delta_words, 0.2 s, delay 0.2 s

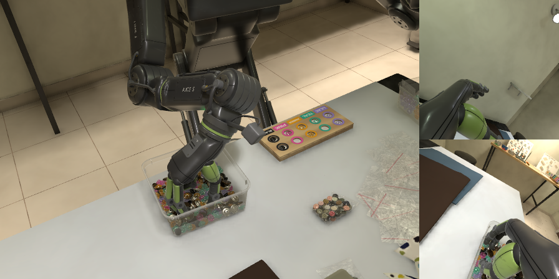R -68 555 500, 6 99 -14, -93 0 -36, 29, tips 15 25 124, 24 68 126, 7 69 125, -10 40 66, -21 39 60. L 293 212 619, -79 11 -60, -57 22 79, 96, tips 15 12 123, 21 -106 124, 4 -106 125, -13 -107 122, -28 -104 102. Camera 602, -5 62 78, 100 9 0

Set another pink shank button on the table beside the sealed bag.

R down 5 away 1 tipaway 0 close 10t500505500i500495500m500495500r500500500l501500500 L right 0 tipaway 0
